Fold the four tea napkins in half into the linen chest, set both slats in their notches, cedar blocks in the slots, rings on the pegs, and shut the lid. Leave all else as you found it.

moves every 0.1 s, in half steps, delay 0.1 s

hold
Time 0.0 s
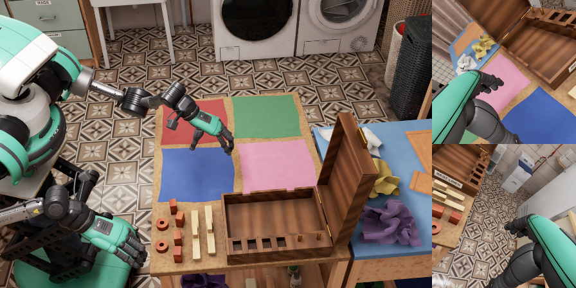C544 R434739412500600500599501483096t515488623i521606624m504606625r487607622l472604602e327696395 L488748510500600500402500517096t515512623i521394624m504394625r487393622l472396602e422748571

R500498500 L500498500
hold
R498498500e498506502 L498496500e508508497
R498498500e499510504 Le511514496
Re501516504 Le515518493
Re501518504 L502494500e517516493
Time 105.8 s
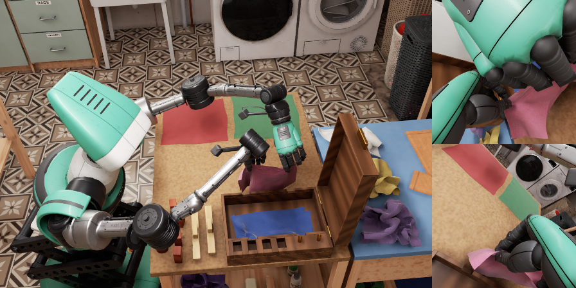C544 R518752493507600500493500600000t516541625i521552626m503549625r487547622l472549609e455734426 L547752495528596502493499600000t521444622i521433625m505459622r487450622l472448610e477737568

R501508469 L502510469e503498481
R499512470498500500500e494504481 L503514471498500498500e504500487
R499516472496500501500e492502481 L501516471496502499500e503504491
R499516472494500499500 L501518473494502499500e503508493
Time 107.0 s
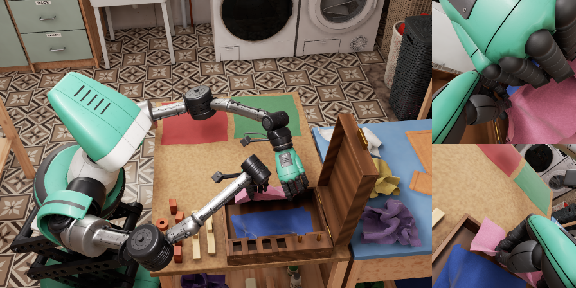C544 R518764474508599492494509599000t516541625i521552626m503549625r487547622l472549609e452740414 L548764476529595493496508600000t521444621i522433625m505459622r487450622l472448610e479743560

R500524478496500501500 L502526479496500499500
R500522478496500499500 L500524478496502499500
R498522478496500499500 L500524478496502499500
R498522478494500499500e494500487 L502522477496502499500
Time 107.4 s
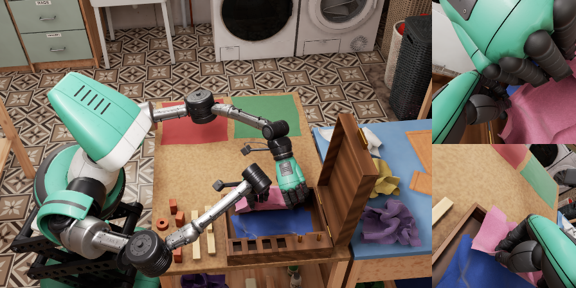C544 R519769470508599489494512599000t516541625i521552626m503549625r487547622l472549609e451741412 L548769472529595491497511599000t521444621i521433625m505459622r487450622l472448610e480746558

R500520478 L502520477494500499500
R500516478496502501500 L502518477494500499500
R500514478496502501500 L502514477496502499500
R500512478494500499500 L500514478496502499500
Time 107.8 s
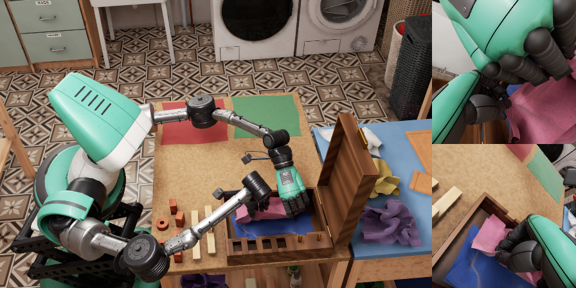C544 R519773465508599486494515599000t515541625i521552626m503549625r487547622l472549609e450742409 L549773467529595487497515599000t521444621i522433625m505459622r487450622l472448610e480749556

R500512478494500499500 L500514478496500499500
R500512478 L502512477496500499500
R500510478498500500500 L502510477496502499500e499502484
R500506478498500498500 L500508480
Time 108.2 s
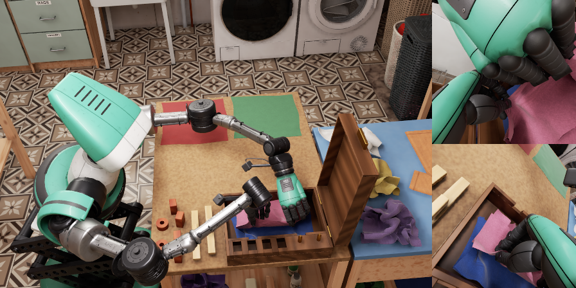C544 R519776460508598482495518598000t515541625i521552626m503549625r487547622l472549609e449743407 L549776462530594484498517598000t521444621i521433625m505459622r487450622l472448610e481751553

R498504480 L500506480
R498506480498502500500 L500508480
R500506480498502500500 L503506481498500498500
R501504484498500500500 L501504484
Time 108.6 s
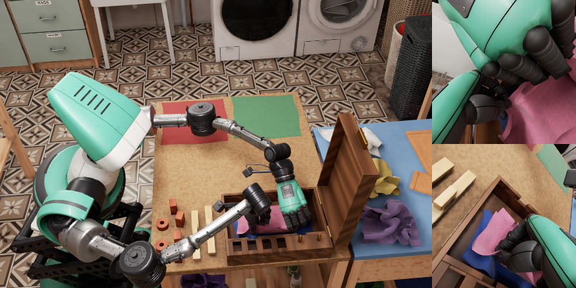C544 R519778456508598481495520598000t515541625i521552626m503549625r487547622l472549609e448744405 L549778458530594483499518598000t521444621i521433625m505459622r487450622l472448610e480751549

R500502488 L502504487
R499500492 L500504488
hold
hold
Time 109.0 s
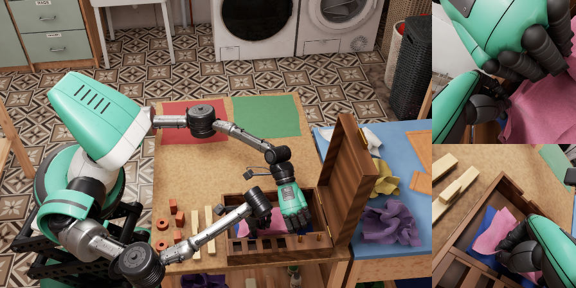C544 R519779453508598480495521598000t515542625i521552626m503549625r487548622l472549609e447744404 L549779456530593481500520598000t521444621i522433625m505460622r487450622l472448610e480752548

R500500498 L500500498500500500500
hold
hold
hold
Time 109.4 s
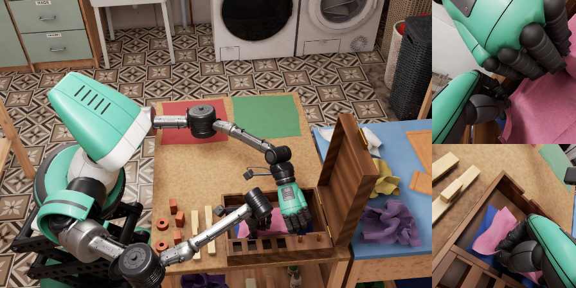C544 R519779453508598480495521598000t515542625i521552626m503549625r487548622l472549609e447745404 L549779456530593480500521598000t521444621i521433626m505460622r487450622l472448610e481752548

hold
hold
hold
Lt498479488
hold
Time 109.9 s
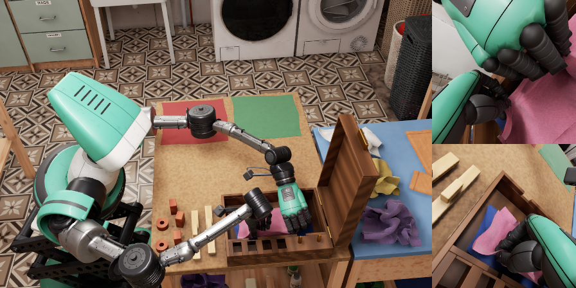C544 R519779452508598480495521598000t515542625i521552626m503549625r487548622l472549609e447744404 L549779456530593480500521598000t521443621i521432626m505460622r487450622l472448610e480752548

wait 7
R500500502t504532484i498479491m502493496l500501500 Lt498481489m500501500
R499500504t502519491i499489495m501501498r500506500l499506500 L500500502t497495496i499513496m499493501r500495500l500494500
R499498504t500498498i500506500m500511500r499515500l499513501 L501498504t495515502i499505499m499483504r500490500l499486500
R499496504t499485500i500509499m500516501r500517500l500518500 L499496506t495527503i500501499m499478503r500487500l500487500
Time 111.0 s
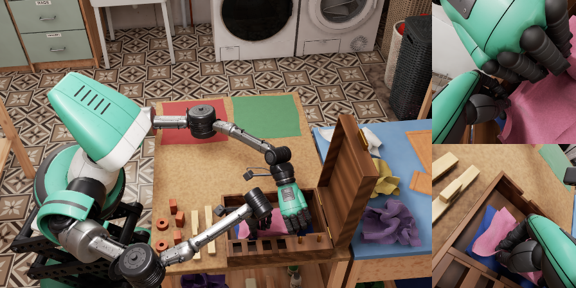C544 R519779453508598480495520598000t516542625i521553626m504550625r487549622l472550609e447744404 L549779456530593481500520598000t521443621i521432626m505459622r487449622l472447610e480752548

R499494504t500483500i499514499m500515500r501510499 L499494506t495526503i500499500m500483502r501492499
R499494506t500486501m500509500r501507500l501508499 L499494506t496523501m500485500r500492500l501494500
R499494506t500495500i500506500m500503500 L499492504t499510501i500499501m500493501
R499492504i500501500r500503500l500502500 L499492504t500503500
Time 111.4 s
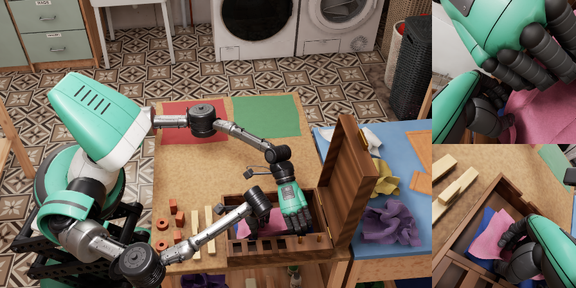C544 R519778454508598480495520598025t515527624i521566625m504567625r487565622l472568609e448744405 L549778457530593481500520598022t515471624i521433625m504435625r488436621l472433610e481752549

R499490504t500501500 L499490504t500499500m500501500
R499486504 L499488504r500499500
R499480504 L499482504
R499474504 L497476505
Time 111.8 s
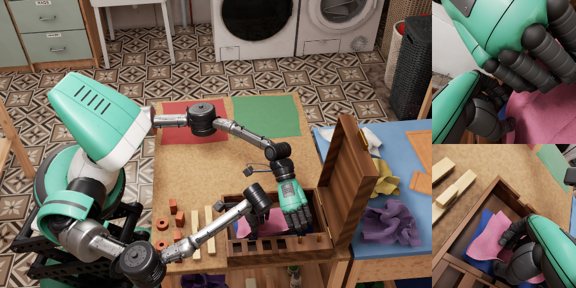C544 R519776455508598480495520598026t515526624i521568625m504568625r487568622l472570609e448743406 L549776458530593481500520598026t515474624i521433626m504433625r487432622l473431610e480751549

R497470507 L497468507
R498464511 L499462508
R499460514 L498458513
R499458518 L497458517
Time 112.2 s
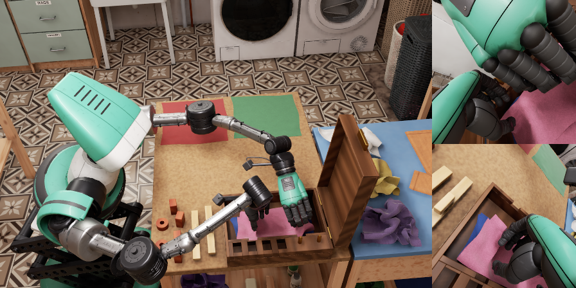C544 R519770456508598480495520598026t515526624i521568625m504568625r487568622l472570609e449741408 L549770459530593481500520598026t515474624i521433626m504433625r487432622l473431610e480749550

R498460523 L498460523
R498466523e504480520 L498466525
R499480514e500484512 L499480516e499486508
hold
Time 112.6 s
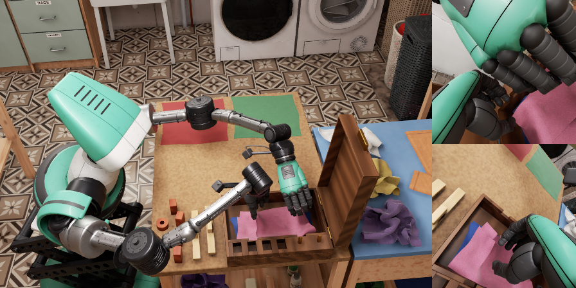C544 R519762461508598480495520598026t515526624i521568625m504568625r487568622l472570609e450736413 L549762464530593481500520598026t515474624i521433626m504433625r487432622l473431610e480745552

L500496498
R498502500
hold
hold
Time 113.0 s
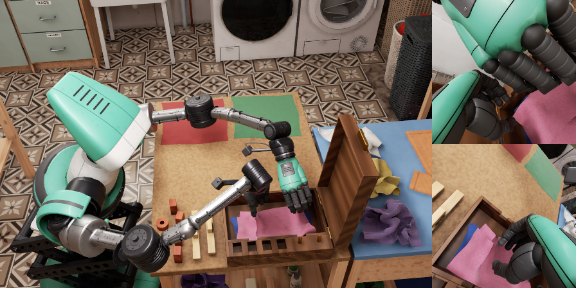C544 R519762461508598480495520598026t515526624i521568625m504568625r487568622l472570609e450736413 L549761464530593481500520598026t515474624i521433626m504433625r487432622l473431610e480744552

R500496502 L498496502
R501498504
hold
L500500502
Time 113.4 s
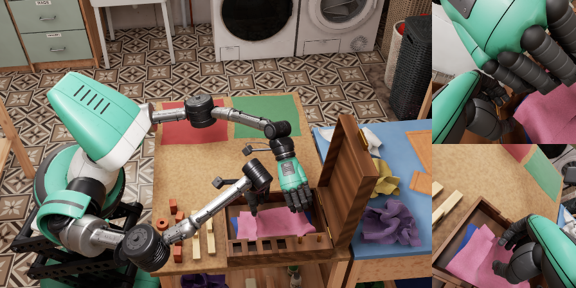C544 R519761462508598480495520598026t515526624i521568625m504568625r487568622l472570609e450736413 L549761464530593481500520598026t515474624i521433626m504433625r487432622l473431610e480744552

hold
hold
R496506499502500502500 L498506500502500502500
R496514499506500501500 L498512500507498505500
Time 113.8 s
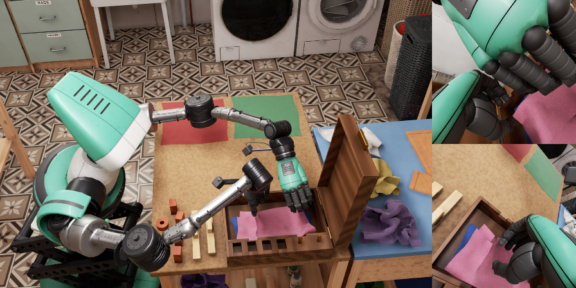C544 R519761462508598480495520598026t515526624i521568625m504568625r487568622l472570609e450736413 L549761464530593481500520598026t515474624i521433626m504433625r487432622l473431610e480744552

R495520497511500502500 L500520498509498506500
R493524495511502504500 L499520496509498506500
R491526497513502504500 L500526498510498508500
R492528499513500504500 L498526500512498510500
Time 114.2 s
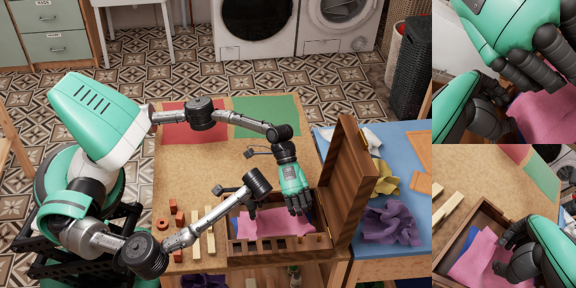C544 R517767462505599488495512599026t515526624i521568625m504568625r487568622l472570609e449741408 L549766464525596488497513599026t515474624i521433626m504433625r487432622l473431610e479744548

R491530497515500503500 L498528500512498510500
R493532497515502503500 L498528498512500508500
R493532497513502504500 L498528498514500510500
R494532499511500502500e491518481 L498528498512498508500
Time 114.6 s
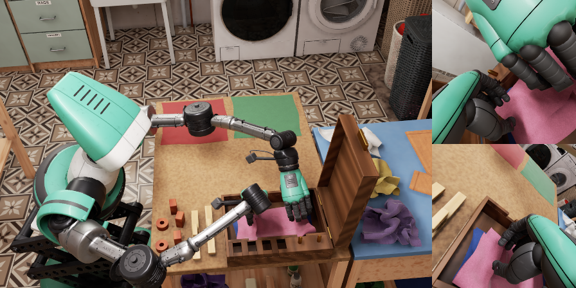C544 R516774462503600498496502600026t515526624i521568625m504568625r487568622l472570609e447747404 L548773465518598497496503600026t515474624i521433626m504433625r487432622l473431610e478745540

R496532499 L498528498507498505500
R498530498 L498530500
R498526500 L498526500
R498520500 L496522503
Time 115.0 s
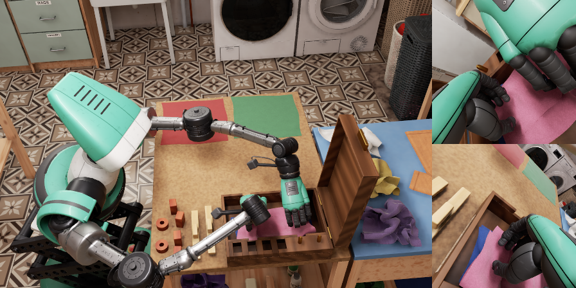C544 R515780461502600501496499600026t515526624i521568625m504568625r487568622l472570609e446749402 L548778464516599501495500600026t515474624i521433626m504433625r487432622l473431610e478746538

R498512500 L498512500
hold
hold
L498500500
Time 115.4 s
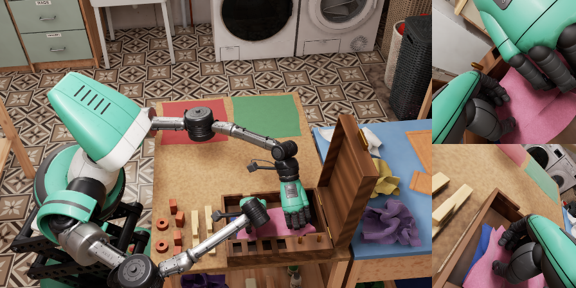C544 R515782461503600501496499600026t515526624i521568625m504568625r487568622l472570609e446751401 L548781464516599501495500600026t515474624i521433626m504433625r487432622l473431610e479748540

hold
hold
R498498502 L500498502
R496498503 L503498506
R493500505 L503498508
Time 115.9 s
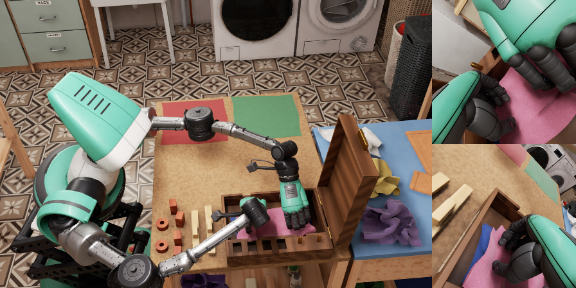C544 R515782462502600501496499600026t515526624i521568625m504568625r487568622l472570609e446751401 L548781465516599501495500600026t515474624i521433626m504433625r487432622l473431610e479748540

R493500505 L503498508
R493500505 L503498508
R491498506 L506498509
R491498506 L506498509
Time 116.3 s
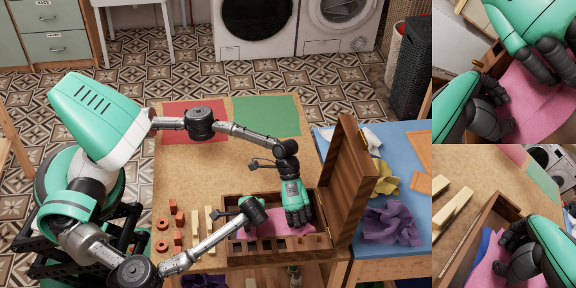C544 R514782463503600501496500600026t515526624i521568625m504568625r487568622l472570609e445751400 L549781466516599501495500600026t515474624i521433626m504433625r487432622l473431610e479748541

R491498506 L506500509
R491500508 L506500509
R491500508 L506500509
R493498505 L504498509
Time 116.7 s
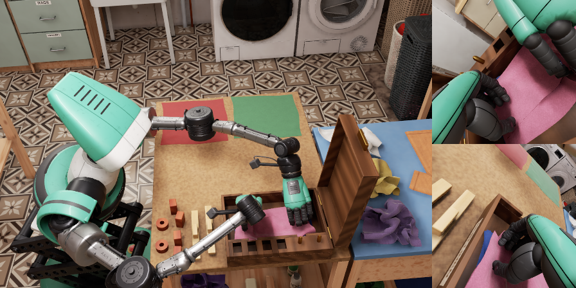C544 R512782464503600501496500600026t515526624i521568625m504568625r487568622l472570609e445751400 L550781468516599501495500600026t515474624i521433626m504433625r487432622l473431610e479748541

R493498505 L504498509
R493498505 L503498508
R493500505 L503498506
hold
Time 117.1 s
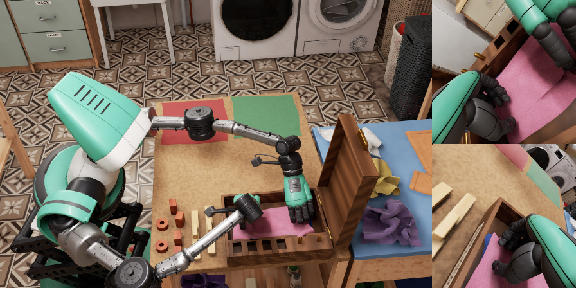C544 R511782465503600501496500600026t515526624i521568625m504568625r487568622l472570609e444751399 L551781470516599500495500600026t515474624i521433626m504433625r487432622l473431610e479748541

hold
L500500500
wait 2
L498494498500500502500
Rt500499501 L495490497501500506500
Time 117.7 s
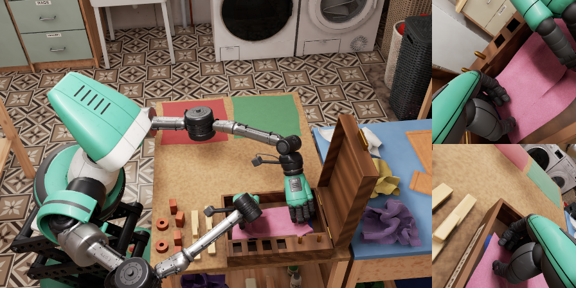C544 R510782465502600501496500600026t515526624i521568625m504568625r487568622l472570609e444751399 L551781470516599501495500600026t515474624i521433626m504433625r487432622l473431610e479748540

L495486495501500506500
L495488493499500506500
Rt501500500 L492492487
L487498482500500502500
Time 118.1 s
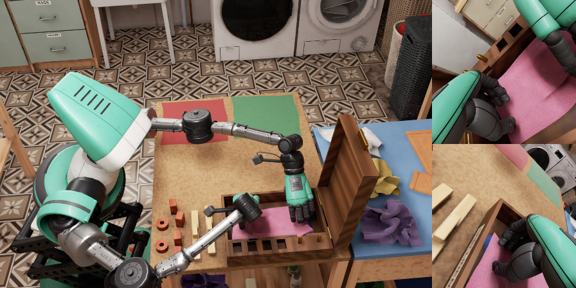C544 R510782466503600501496500600027t515526625i521568625m504568625r487568622l472570609e444751399 L550778469511599500495500600026t515474624i521433626m504433625r487432622l473431610e477746534

L484498479
L484498477
L486500478
Rt501500499 L486502478
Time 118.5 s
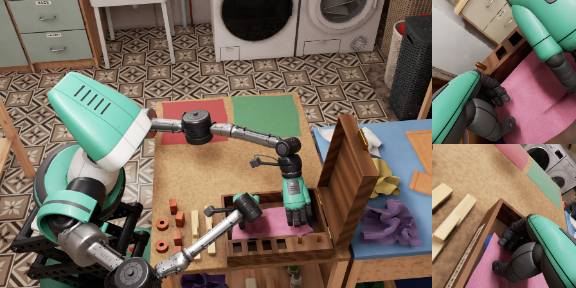C544 R510782466502600501496500600027t515526625i521568625m504568625r487568622l472570609e444751399 L547778464511599501495500600026t515474624i521433626m504433625r487432622l473431610e477747534

L489506484
L492510489
L495512495e503500508
Rt500501500 L497512496
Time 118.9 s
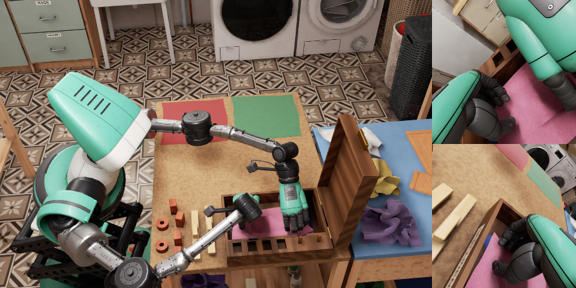C544 R510782465502600501496500600027t515526624i521568625m504568625r487568622l472570609e444751399 L545780461511599501495500600026t515474624i521433626m504433625r487432622l473431610e477748535

Rt500502500i500498500m500499500r500496500l500495500
Rt500506499i500496499m500498499r500494500l500494500
Rt501508498i500495499m500497499 L498498500
Rt500505499r500497500l500497500
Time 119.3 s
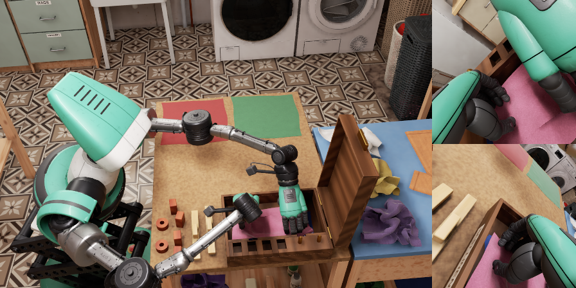C544 R510782465502600501496500600021t515530623i521565625m504566625r487563622l472565609e444751399 L545782461511599501495500600026t515474624i521433626m504433625r487432622l473431610e478748536

Rt500501500i500499500m500499500
Rt500498501i500501500r500498500
Rt500497501l500499500
hold
Rt500498501l500499500 L501500504
